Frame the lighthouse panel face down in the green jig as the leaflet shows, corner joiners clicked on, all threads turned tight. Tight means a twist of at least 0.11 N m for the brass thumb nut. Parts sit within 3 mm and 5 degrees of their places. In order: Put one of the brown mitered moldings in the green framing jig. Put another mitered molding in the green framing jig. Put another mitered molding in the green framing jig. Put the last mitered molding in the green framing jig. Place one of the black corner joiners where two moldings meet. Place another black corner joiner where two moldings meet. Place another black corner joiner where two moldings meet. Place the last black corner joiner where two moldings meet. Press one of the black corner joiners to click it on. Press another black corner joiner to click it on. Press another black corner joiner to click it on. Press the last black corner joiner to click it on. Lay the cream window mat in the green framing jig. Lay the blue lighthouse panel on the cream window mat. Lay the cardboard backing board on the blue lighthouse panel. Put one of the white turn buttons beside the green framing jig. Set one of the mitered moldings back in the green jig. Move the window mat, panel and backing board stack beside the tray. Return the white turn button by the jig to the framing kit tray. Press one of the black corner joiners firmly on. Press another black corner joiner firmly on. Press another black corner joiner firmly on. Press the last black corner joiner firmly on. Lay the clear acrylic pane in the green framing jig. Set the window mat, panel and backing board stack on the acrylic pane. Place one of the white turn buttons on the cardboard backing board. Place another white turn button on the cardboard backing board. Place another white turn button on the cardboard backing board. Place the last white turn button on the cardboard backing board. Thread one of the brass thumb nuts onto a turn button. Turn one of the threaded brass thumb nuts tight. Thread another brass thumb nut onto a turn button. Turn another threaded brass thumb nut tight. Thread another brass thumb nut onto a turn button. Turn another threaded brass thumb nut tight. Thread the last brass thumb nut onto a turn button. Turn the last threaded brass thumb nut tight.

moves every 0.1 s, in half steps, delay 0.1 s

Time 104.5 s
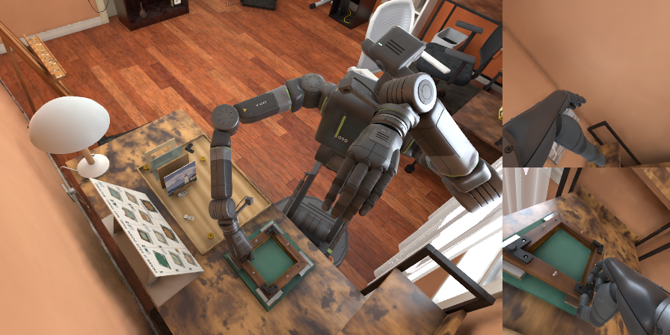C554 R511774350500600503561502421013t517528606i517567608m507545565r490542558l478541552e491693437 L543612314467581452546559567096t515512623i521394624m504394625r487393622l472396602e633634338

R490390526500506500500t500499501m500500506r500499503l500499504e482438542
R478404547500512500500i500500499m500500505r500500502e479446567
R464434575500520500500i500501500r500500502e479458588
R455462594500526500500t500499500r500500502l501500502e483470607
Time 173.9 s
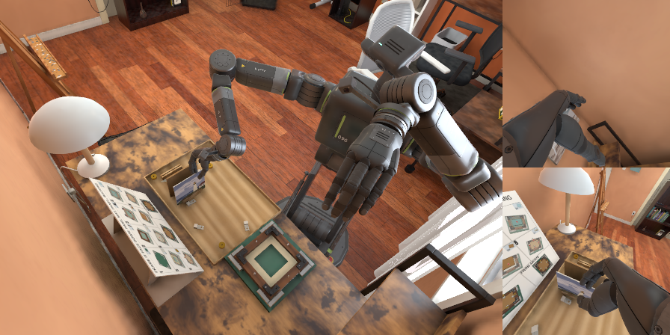C554 R463742415473592471433504574018t515530624i523563626m506563625r490540566l479539560e487674483 L543612314467581451546559567096t515512623i521394624m504394625r487393622l472396602e633634338

R483526520
R495510506
R500498500500500503500
hold
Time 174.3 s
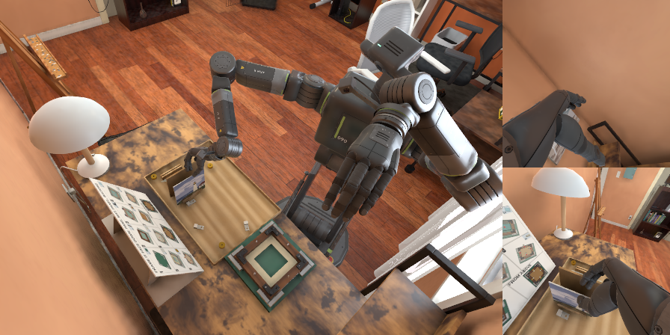C554 R460746417468591472434500575018t515530624i523563626m506563625r490540566l479539560e487677484 L543612314467581452546559567096t515512623i521394624m504394625r487393622l472396602e633635339

hold
hold
R503510500
R504522498
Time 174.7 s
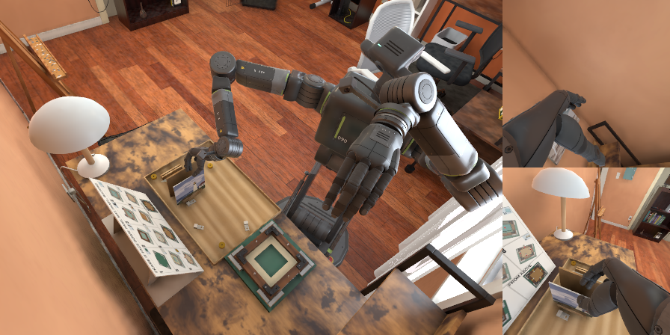C554 R460747417468591472434500575018t515530624i523563626m506563625r490540566l479539560e487677483 L543612314467581451546559567096t515512623i521394624m504394625r487393622l472396602e633635339

R504528501
R504528501
R502526501e500516497
R503524500e500520497
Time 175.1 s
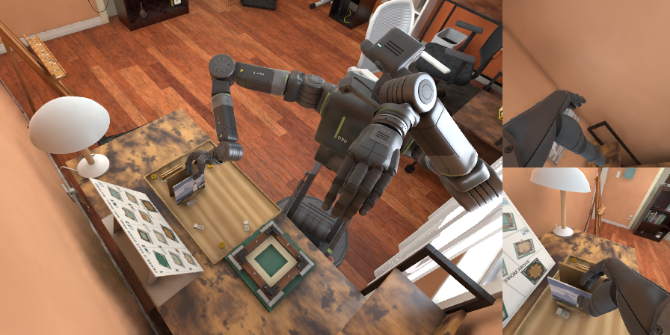C554 R461752417468591472434500575018t515530624i523563626m506563625r490540566l479539560e487678482 L543612314467581452546559567096t515512623i521394624m504394625r487393622l472396602e633635339

R502514501
R504506501
hold
Rt500502500i500497500m500498501
Rt500504500i500495500m500496501
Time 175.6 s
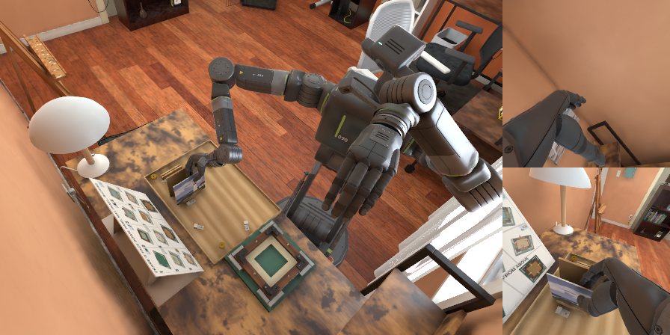C554 R461755417468591472434500575018t515530624i523563626m506563625r490540566l479539560e487681481 L543612314467581452546559567096t515512623i521394624m504394625r487393622l472396602e633634338

Rt500504500i500494500m500495500
Rt500504500i500494500m500494500
Rt500504500i500494500m500494500
Rt500504500i500494500m500495500
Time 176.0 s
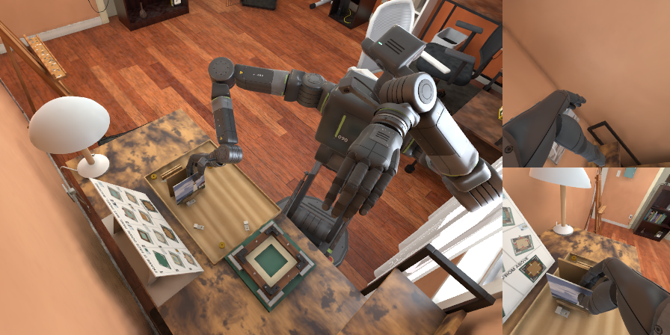C554 R461755417468591472434500575008t515534624i523557626m506558625r490540566l479539560e487681482 L543612314467581452546559567096t515512623i521394624m504394625r487393622l472396602e633634338

Rt500504500m500495499
Rt500504500i500497499
Rt501507498i499495498m500497498l500500499
Rt502515494i498492496m500494496r500500497l500500497
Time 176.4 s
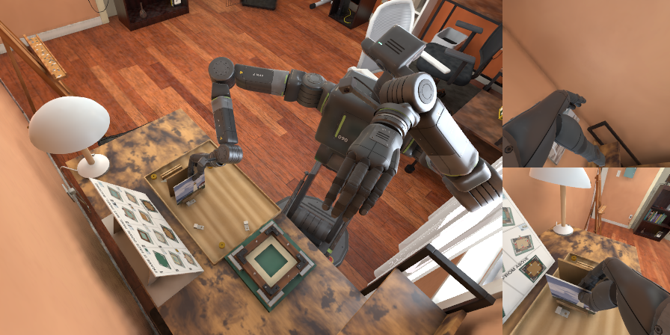C554 R461755417468591472434500575000t515537625i524552626m506552625r490540566l479539560e487681482 L543612314467581451546559567096t515512623i521394624m504394625r487393622l472396602e633634338

Rt502521491i497489495m499491495l501500497
Rr500500497
Ri497488496m499491496r500500497l501501497
hold
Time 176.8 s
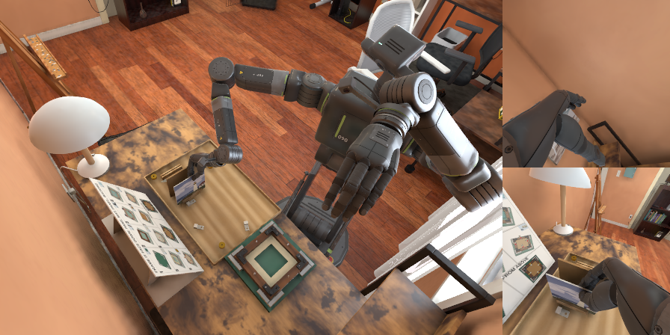C554 R461755417468591472434500575000t515539624i523551626m505552625r490540562l479539556e487681482 L543612314467581452546559567096t515512623i521394624m504394625r487393622l472396602e633634338

Ri497488495r500500497l500500498
Rr500501497l500500498
hold
hold
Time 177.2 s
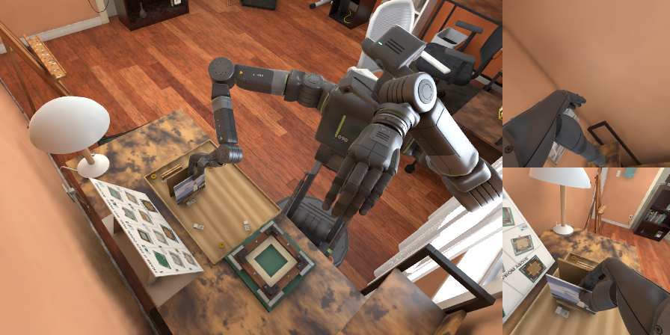C554 R461755417468591472434500575000t515538624i523551626m506551625r490541558l479540552e487681482 L543612314467581451546559567096t515512623i521394624m504394625r487393622l472396602e633634338

Rr500501498l500501498
hold
hold
Rr499501499l500501499
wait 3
R503478500
R503458500
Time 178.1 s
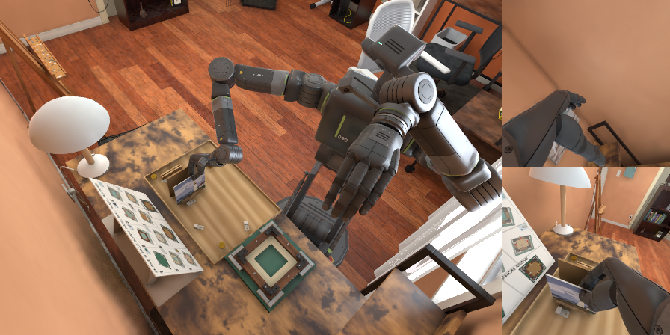C554 R461755417468591472434500575000t515538624i523551626m506551625r490542556l478542551e487680482 L543612314467581451546559567096t515512623i521394624m504394625r487393622l472396602e633634338

R503446500
R503444500
R512434492502494501500
R527430481503486503500
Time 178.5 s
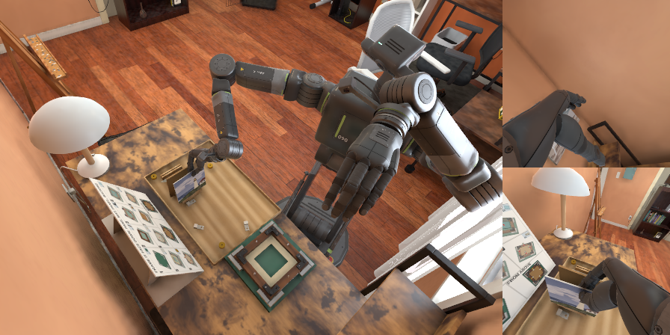C554 R461745417468591472434500575000t515538624i523551626m506551625r490542556l478542551e488678485 L543612314467581451546559567096t515512623i521394624m504394625r487393622l472396602e633634338

R546448466506476505500e496482483
R563470452508466509500e492484467
R571486446509462511500
R574490445509462511500
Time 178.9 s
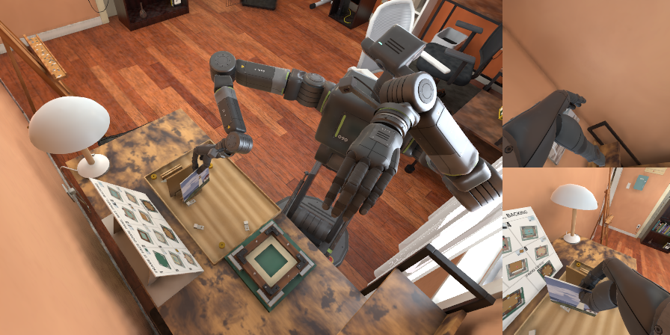C554 R469736411469591471423495564000t515538624i523551626m506551625r490542556l478542551e487676482 L543612314467581451546559567096t515512623i521394624m504394625r487393622l472396602e633634338

R574490445506462511500
R573490447504460511500e495492448
R573490447504460511500e499492441
R573488447504460514500e500490436
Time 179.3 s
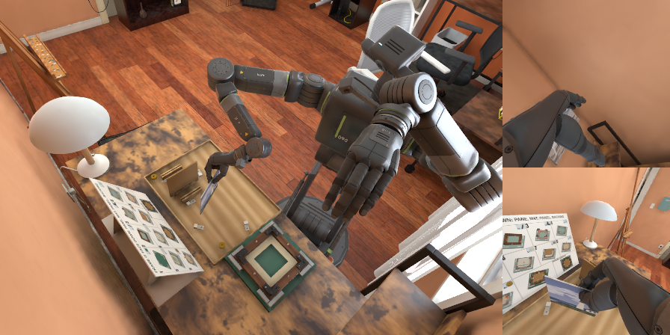C554 R485734398471590466409485538000t515538624i523551626m506551625r490542556l478542551e485674468 L543612314467581452546559567096t515512623i521394624m504394625r487393622l472396602e633634338

R573492447504462514500
R572494448504462514500
R570500450502462515500t503521492i498490496r500501500
R570502450501462517500e512498425
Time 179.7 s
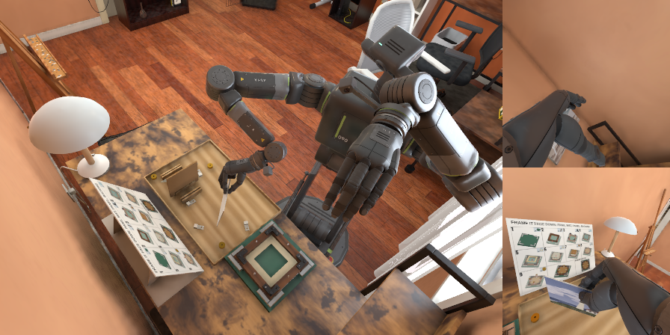C554 R499733387472588462404475512000t515538624i523551626m506551625r490542556l478542551e486674454 L543612314467581452546559567096t515512623i521394624m504394625r487393622l472396602e633634338

R569508451500464518500
R568510453499464520500
R566514454497464521500
R565514456496464523500e520536441
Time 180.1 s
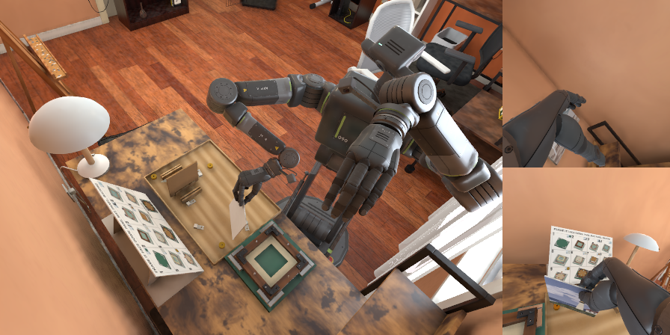C554 R512735377471584454408462487000t515539624i524551626m506552625r490543556l478542551e489676439 L543612314467581452546559567096t515512623i521394624m504394625r487393622l472396602e633634339

R564516455494466522500e518552452
R564516455493466520500e516558463
R562518456492466522500e518564470
R562516456490464521500e518560479
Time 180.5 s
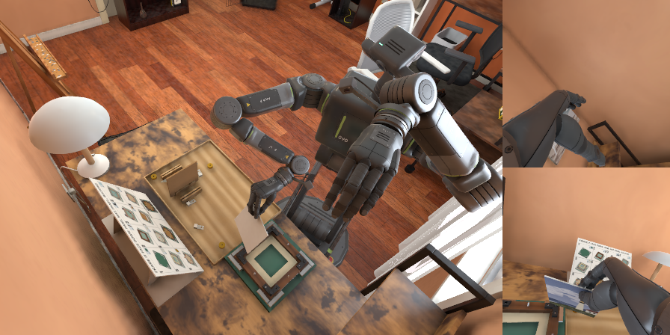C554 R523738368471579446419450470000t515539624i524551626m506552625r490543556l478542551e492684432 L543612314467581452546559567096t515512623i521394624m504394625r487393622l472396602e633634338

R562518456489464519500e519560485
R562516456487464518500e515556492
R558520458486468517500e514560499
R550522464485472514500t503521491i496489495e512556505
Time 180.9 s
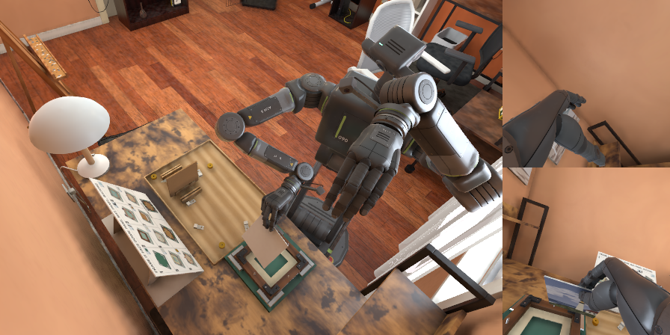C554 R536742358476570433438436455000t515539624i524551626m506552625r490543556l478542551e496698428 L543612314467581452546559567096t515512623i521394624m504394625r487393622l472396602e633634338

R534534476489480509500e512550508
R516542490495490503500e508544512
R504532498
hold
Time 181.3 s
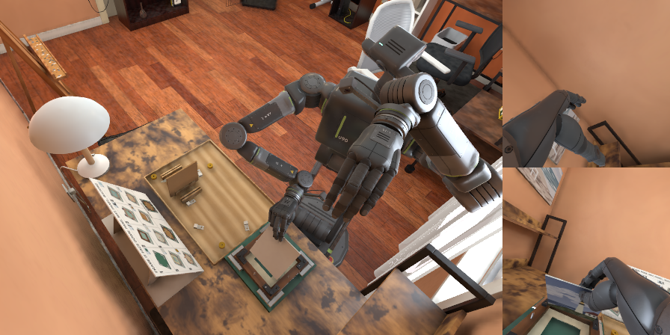C554 R542749353480565427446430453000t515539624i522552626m506552625r490543556l478542551e499707429 L543612314467581452546559567096t515512623i521394624m504394625r487393622l472396602e633634338

hold
hold
hold
hold
R503508503494500510500e509524505
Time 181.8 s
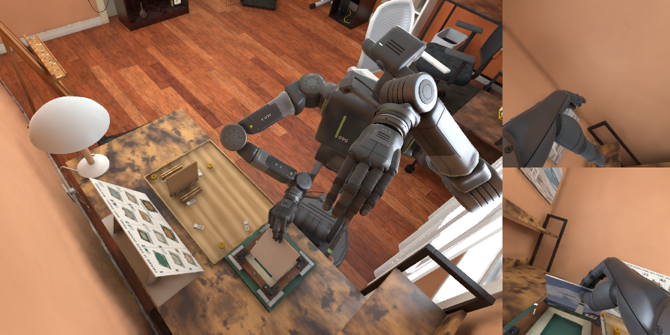C554 R542750353481565426446430453000t515539624i522552626m506552625r490543556l478542551e499707429 L543612314467581452546559567096t515512623i521394624m504394625r487393622l472396602e633634338

R507518504484502521500e519550509
R510524506480502525500e528564511
R509522505480502523500e526558512
R507522504486502517500e521546513
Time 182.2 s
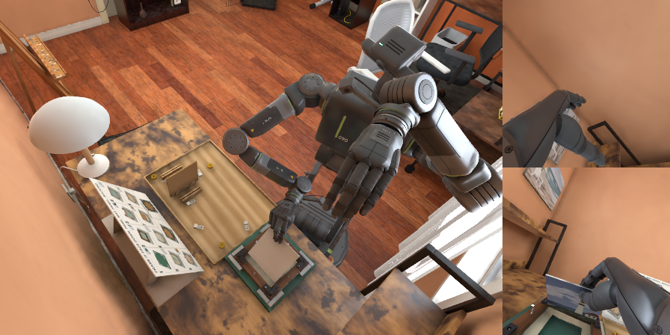C554 R543753353473556422454421459000t515539624i522552626m506552625r490543556l478542551e502715431 L543612314467581452546559567096t515512623i521394624m504394625r487393622l472396602e633634338

R506520502491500511500e516534512
R507514501493500508500e513526509
R507512498495500503500e511524509
R503510500493500499500e509522514
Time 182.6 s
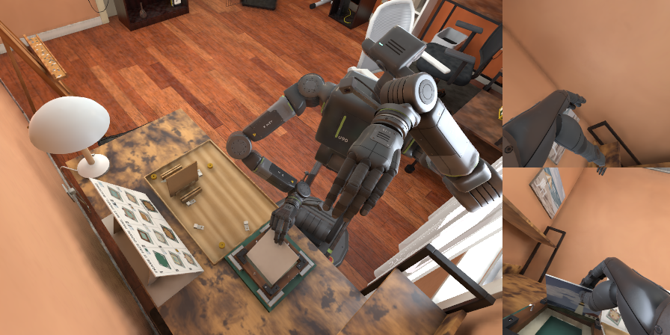C554 R544757353468547418462414466000t515539624i522552626m506552625r490543556l478542551e506724433 L543612314467581452546559567096t515512623i521394624m504394625r487393622l472396602e633634338

R499514504491500498500t502519492e507522519
R495514506492500501500e507520519
R495512503492500501500e507518517
R496506502
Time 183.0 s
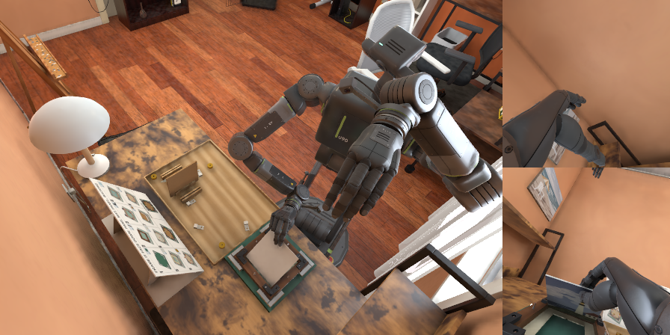C554 R544760354468544416461413470000t515539624i522552626m506552625r490543556l478542551e507727436 L543612314467581452546559567096t515512623i521394624m504394625r487393622l472396602e633634338

R499502502
hold
hold
Rt501510497i499494498m500496498
Rt499500500i500499500m500499500
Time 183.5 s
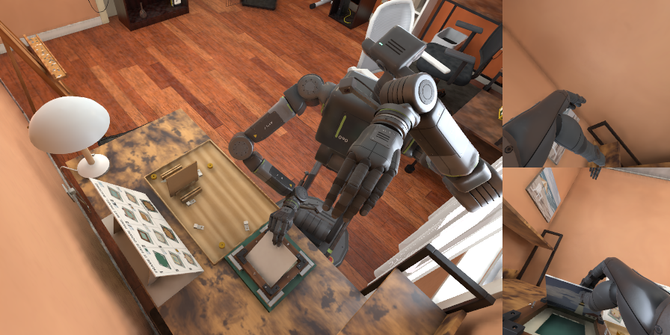C554 R543761354468542415461412472000t515539624i522552626m506552625r490543556l478542551e507728437 L543612314467581452546559567096t515512623i521394624m504394625r487393622l472396602e633634338

Rt500499500i500501500m500501500
Rt500499500i500502500m500502500
Rt500499499i500504500m500502499
Rt500498500m500503500
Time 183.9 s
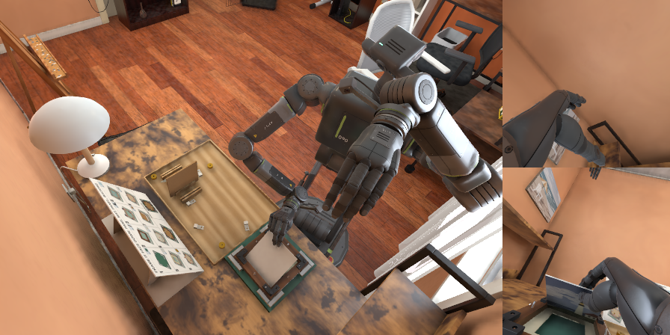C554 R543761354468542415461412472002t514537624i523554626m506553626r490543556l478542551e507728437 L543612314467581452546559567096t515512623i521394624m504394625r487393622l472396602e633634338

Rt500492500i500509500m500509500r500498503l500499503
Rt501492500i500509499m500509500r500497504
Rt501494500i501506499m500507500r500498506l501498506
Rl501499503
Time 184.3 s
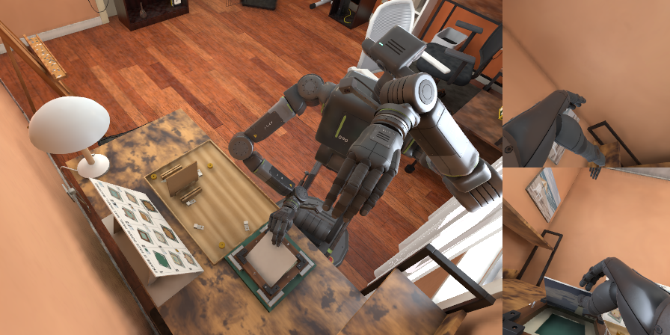C554 R543761354468542415461412472016t514530624i523562626m506561625r490541559l478541553e507728437 L543612314467581452546559567096t515512623i521394624m504394625r487393622l472396602e633634338

Rl500500503
Rr500500502l500500502
R503492503504500498500r500500502
R509484505511498494500r500500502l501500502
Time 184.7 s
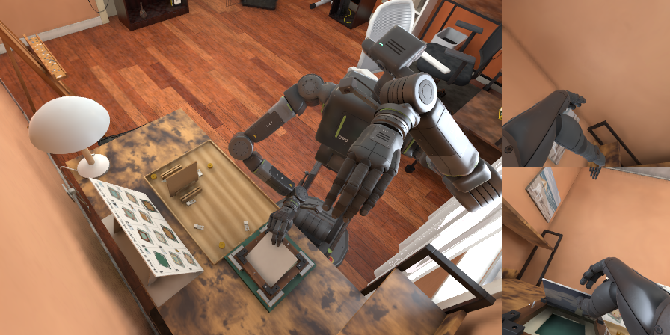C554 R543761354468542415461412472022t515527624i524564625m506564625r490540563l478540557e507728437 L543612314467581452546559567096t515512623i521394624m504394625r487393622l472396602e633634338

R512480508516498490500r500500502
R513486509516498490500
R515502510512498492500
R514520512508500494500l500499500
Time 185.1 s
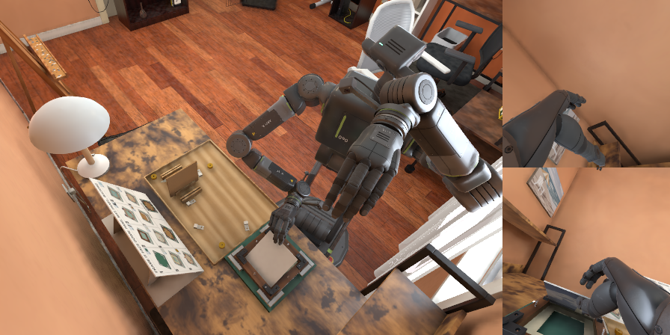C554 R545759355472552419456418462022t515527624i524564625m506564625r490540566l479540559e505726439 L543612314467581452546559567096t515512623i521394624m504394625r487393622l472396602e633634338

R514534512505500494500
R512538511504500495500e513516501
R511538509503500497500e513514498
R509540508504500495500e513514501
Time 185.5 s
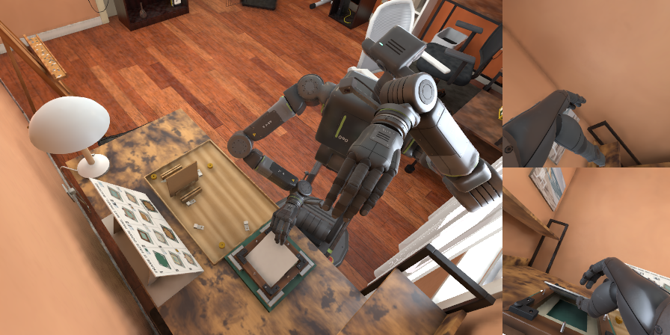C554 R547764357474556421453421460022t515527624i524564625m506564625r490540566l479539559e507729439 L543612314467581452546559567096t515512623i521394624m504394625r487393622l472396602e633634338

R511536509e511516502
R512524511
R517514514503500500500
R518504516
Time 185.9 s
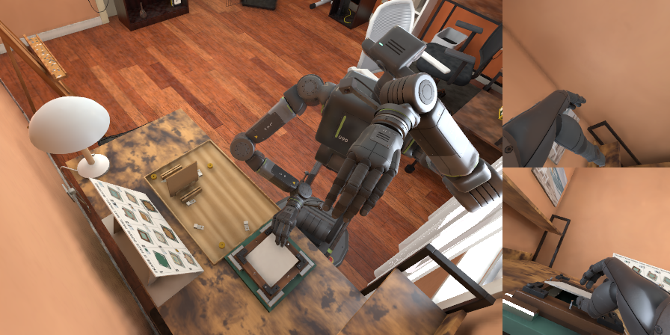C554 R549772359475558422452423458022t515527624i524564625m506564625r490540566l478539559e510732440 L543612314467581452546559567096t515512623i521394624m504394625r487393622l472396602e633634338

R517500514t500501500
Rt500502500
hold
hold
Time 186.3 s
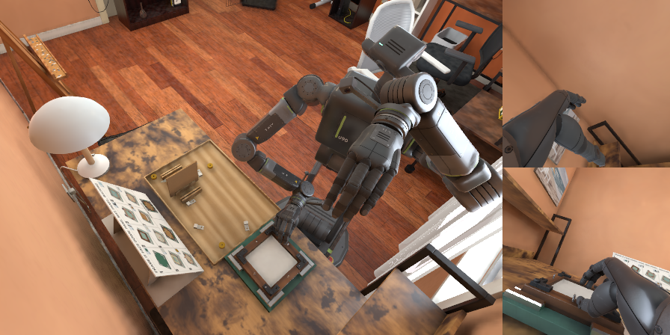C554 R552773361475558423452423457020t515529624i524564625m506564625r490540566l478539559e511733440 L543612314467581452546559567096t515512623i521394624m504394625r487393622l472396602e633634338

R502462501
R502422501e477472496
R497394503e466458494
R488390508506500500500e460450500
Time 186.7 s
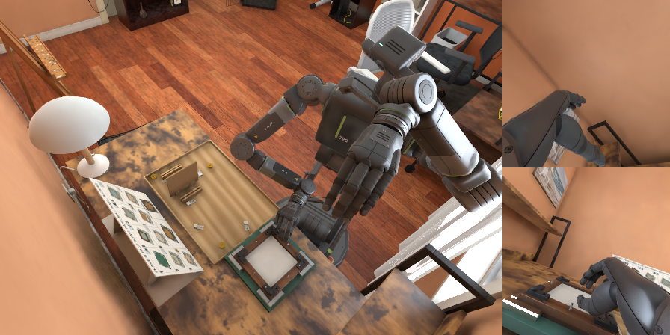C554 R552763361475559423452424457020t515529624i524564625m506564625r490540566l479539559e507729440 L543612314467581452546559567096t515512623i521394624m504394625r487393622l472396602e633634338

R466406518517500496500t500504499i500498500m500498499r500500499e446438522
R441428528528498492500t500501500i500499500m500499500r501500500e435424547
R427460538535498491500t500503500i500499500m500498500r500500499e434418567
R422480541538498490500t500499500m501500500r500500501e443416578
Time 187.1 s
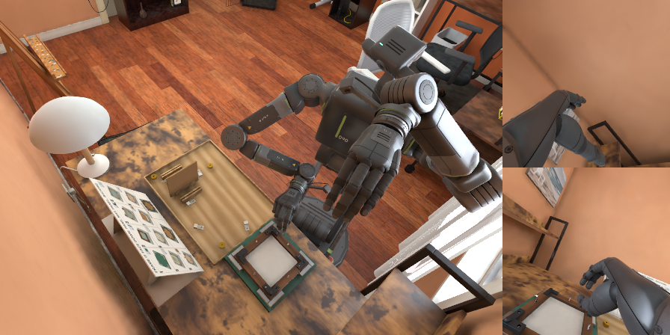C554 R545748364477567429450430449017t515531624i524563625m506563625r490540566l479539559e498719444 L543612314467581452546559567096t515512623i521394624m504394625r487393622l472396602e633634338

R422492541538498490500t500499500e455416582
R423494539538498490500i500501500m500501500e465418586
R423494539539500489500e473420585
R425494538539500489500e483424581
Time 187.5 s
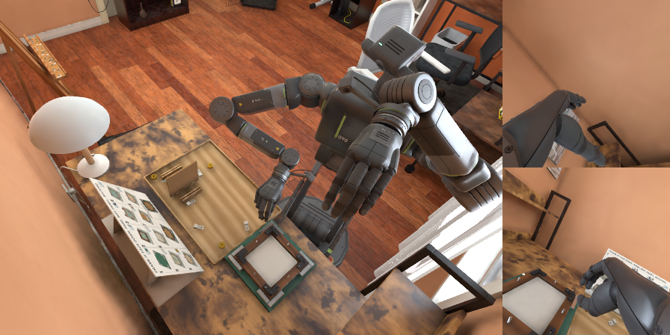C554 R527746374485587452446452431018t515531624i524563625m506563625r490540566l479539559e487698465 L543612314467581451546559567096t515512623i521394624m504394625r487393622l472396602e633634338

R423494539539500489500e491428577
R419494541539502489500
R418494542537508488500
R418496542535514488500
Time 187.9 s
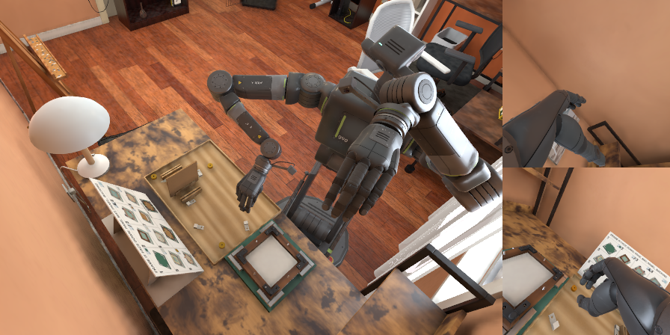C554 R511746383492597477442477422018t515531624i524564625m506564625r490540566l479539559e487686479 L543612314467581451546559567096t515512623i521394624m504394625r487393622l472396602e633634338

R419496541530522489500
R423498539526528491500
R433498534520534496500
R443498532514536499500
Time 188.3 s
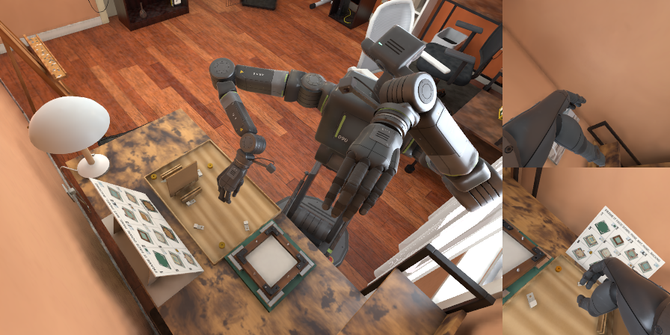C554 R495746392497600498429496430018t515531624i524564625m506564625r490540566l479539559e487683484 L543612314467581451546559567096t515512623i521394624m504394625r487393622l472396602e633634338

R452498527510538501500
R458498524507540501500e498494487
R460498521506540502500
R462498522505540504500
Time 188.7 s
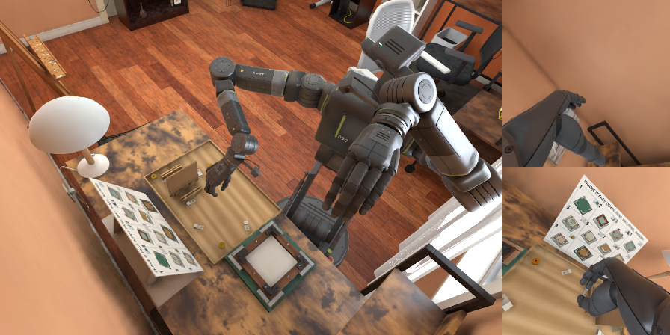C554 R485746398498600505413501451018t515531624i524564625m506564625r490540566l479539559e487682483 L543612314467581451546559567096t515512623i521394624m504394625r487393622l472396602e633634338

R462498522505540504500
R462498522504540501500
R462496522504540501500
R462498522504540501500
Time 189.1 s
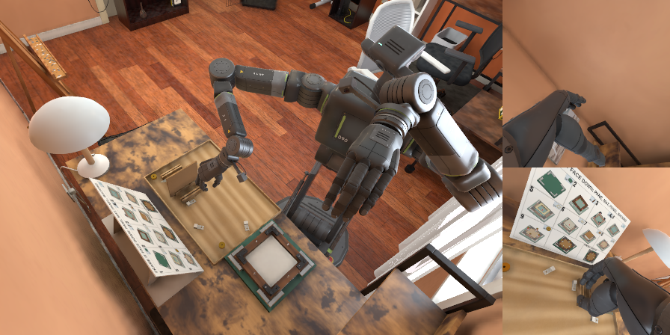C554 R478746402498600508404500473018t515531624i524564625m506564625r490540566l479539559e487682481 L543612314467581452546559567096t515512623i521394624m504394625r487393622l472396602e633634338

R463498521506540502500
R460498521506540500500
R460496521506540500500
R459496523504540501500e497494482
